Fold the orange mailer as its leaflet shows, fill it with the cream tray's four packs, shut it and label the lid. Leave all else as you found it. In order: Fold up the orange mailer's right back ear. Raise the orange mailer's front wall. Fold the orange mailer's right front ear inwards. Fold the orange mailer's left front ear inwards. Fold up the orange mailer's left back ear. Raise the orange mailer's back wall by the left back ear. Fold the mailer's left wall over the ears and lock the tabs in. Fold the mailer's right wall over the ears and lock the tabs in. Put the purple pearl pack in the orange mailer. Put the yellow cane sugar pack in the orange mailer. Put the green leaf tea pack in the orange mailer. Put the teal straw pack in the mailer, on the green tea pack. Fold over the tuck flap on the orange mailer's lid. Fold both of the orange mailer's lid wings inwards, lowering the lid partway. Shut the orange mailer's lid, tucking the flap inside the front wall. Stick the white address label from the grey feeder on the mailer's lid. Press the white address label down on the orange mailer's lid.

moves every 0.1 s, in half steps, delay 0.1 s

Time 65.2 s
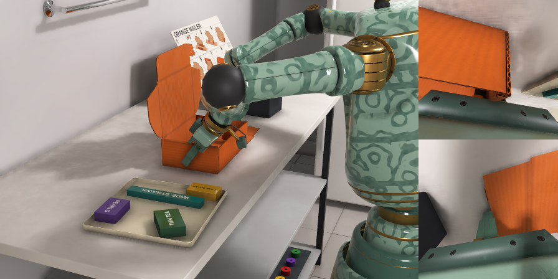C520 R523658717503600506463507407000e583574738 L483652622447582520464500407010e505578545

R496504494
R496500494
R496496494
R496492494
R497488492
R497484492
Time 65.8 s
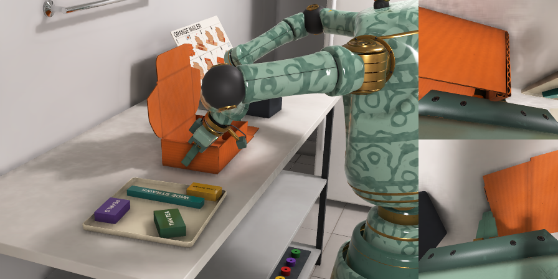C520 R523657717503600506463506407000e583573738 L483652622447582520465500406010e505578545

R498480490
R497476488
R496472485495498502500
R495468482
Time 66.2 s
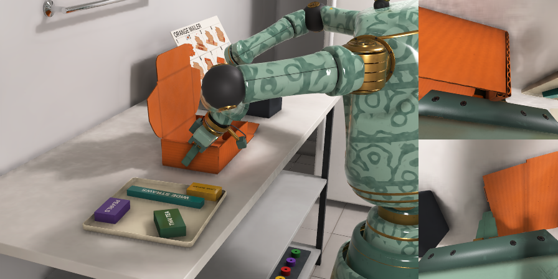C520 R523653716502600506463507407000e583571739 L483652622447582520464500407010e505578545

R492466477489500504500
R489468471485500504500
R488476467482498507500
R486484466479498508500
